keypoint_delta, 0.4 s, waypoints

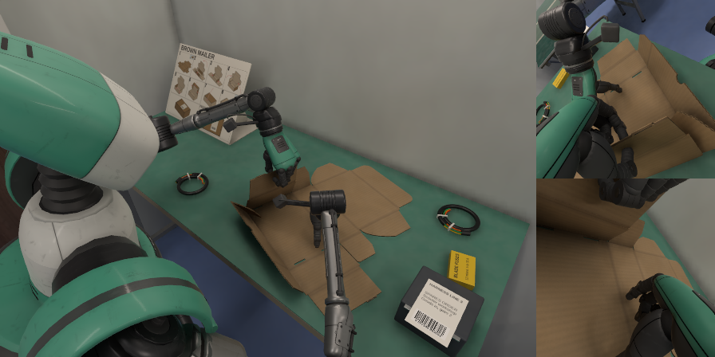R 105 653 591, 1 100 2, 17 -2 99, 64, tips 16 -10 123, 15 95 126, 6 44 74, -10 40 66, -21 39 60. L -6 556 665, -10 98 15, -56 -18 81, 2, tips 16 -31 109, 20 -49 104, 6 -47 65, -10 -44 56, -22 -42 50. Base. Camera 668, -3 63 77, 100 5 0

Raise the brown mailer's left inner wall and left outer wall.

R498515503501497497499502489t502502500i502503499m500500500r500500500l500500500 L502502502497501500502502493t501501498i499495500m500502499r500500500l500500501 B500500500
